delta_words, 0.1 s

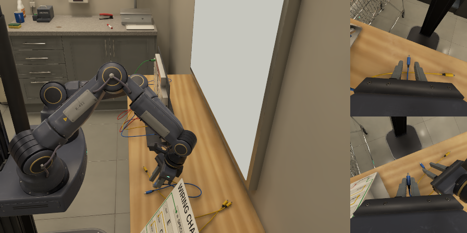R -26 803 867, -36 92 14, 17 -9 98, 10. L -51 894 968, -52 82 -25, -43 0 90, 30. Base. Camera 950, 2 51 86, 100 -4 0

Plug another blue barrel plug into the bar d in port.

R right 0 close 10 L left 11 down 21 near 3 tipaway 0 B500500500
